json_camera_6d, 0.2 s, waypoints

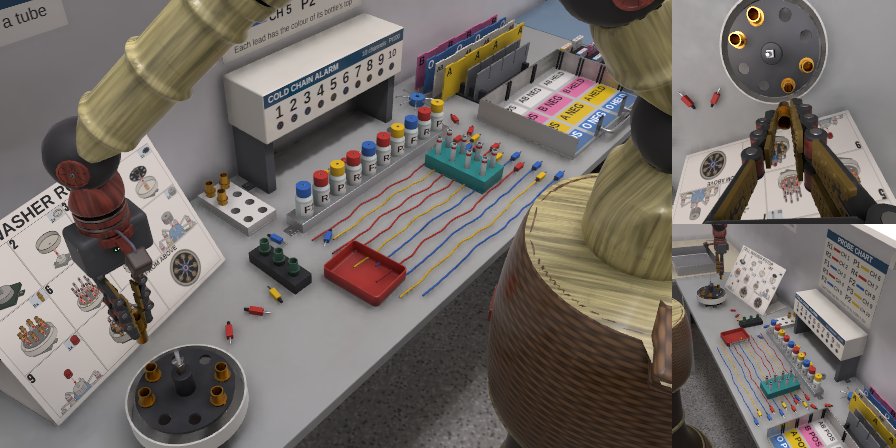R -282 129 891, 0 75 66, -71 47 -53, 15. Base. Camera 871, 0 -76 -65
{"arm": {"position": [-0.282, 0.129, 0.891], "rotation": [0.707, 0.465, -0.532, -0.707, 0.471, -0.528], "gripper": 0.015}, "base": [0.000, 0.000, 0.000]}

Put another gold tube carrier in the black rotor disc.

{"arm": {"position": [-0.272, 0.177, 0.857], "rotation": [0.708, 0.462, -0.535, -0.707, 0.467, -0.532], "gripper": 0.008}, "base": [0.000, 0.000, 0.000]}
